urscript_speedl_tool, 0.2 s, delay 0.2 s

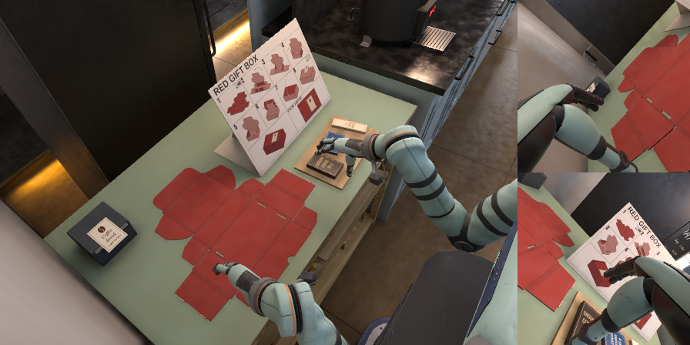R 143 730 608, -25 95 18, -76 -31 57, 81, tips 13 -10 103, 18 89 104, 3 90 105. L -96 729 288, -25 95 18, 76 31 -57, 81, tips 13 10 103, 18 -89 104, 3 -90 105. Base. Camera 853, -6 78 62, 100 7 0

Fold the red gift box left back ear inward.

speedl(in_tool([0.020, 0.083, 0.132, 0.57, 0.06, -0.29]), a=5) # right
rq_move(17) # right
set_thumb([0.000, 0.009, 0.000]) # right
set_index([0.000, -0.011, 0.001]) # right
set_middle([0.000, -0.011, 0.000]) # right
speedl(in_tool([-0.008, -0.002, 0.005, 0.00, 0.00, 0.00]), a=5) # left
rq_move(0) # left
set_thumb([0.000, 0.000, 0.000]) # left
set_index([0.000, 0.000, 0.000]) # left
set_middle([0.000, 0.000, 0.000]) # left
set_base([0.000, 0.000, 0.00])
